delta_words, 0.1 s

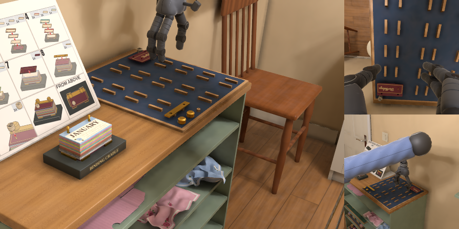R 25 465 1310, 0 100 -1, -52 -1 -86, 105, tips 0 -64 176, 15 63 178, -15 63 178. Camera 1346, 3 46 89, 100 -7 0

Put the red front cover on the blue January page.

R left 35 down 8 away 40 tipaway 1 open 1t500500500i500500500m500501501
